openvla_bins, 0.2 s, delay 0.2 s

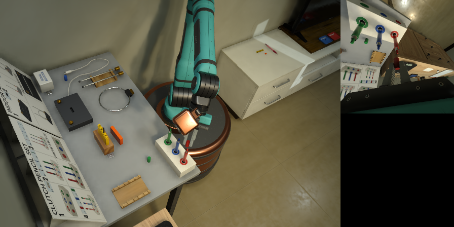R 66 106 1158, -25 91 31, 95 29 -8, 14. Camera 1152, 12 -61 -78

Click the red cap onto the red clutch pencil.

128 128 128 128 128 128 0
